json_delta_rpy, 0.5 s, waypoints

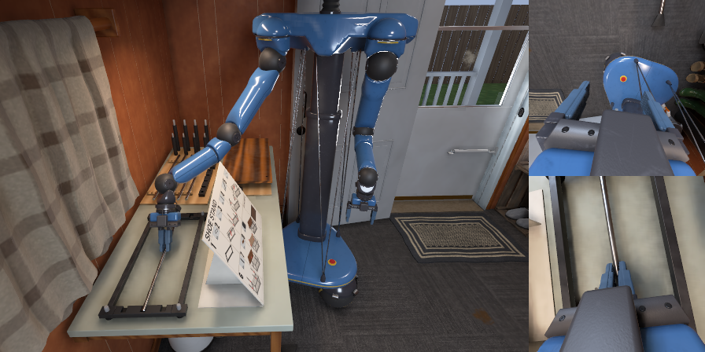R 713 -431 813, 53 16 -83, 30 -95 1, 10. L 232 231 712, 0 0 -100, 10 -100 0, 94. Base. Camera 1357 119 1549, -83 -24 -50, -28 96 -1

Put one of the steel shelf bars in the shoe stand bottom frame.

{"right": {"position": {"x": -26.0, "y": 4.7, "z": -1.6}, "rotation": {"roll": 0.2, "pitch": 0.0, "yaw": -0.1}, "grip": 0.00}, "left": {"position": {"x": -0.1, "y": 0.0, "z": 0.2}}, "base": {"forward": 0.1, "left": 0.0, "turn_left": 0.0}}
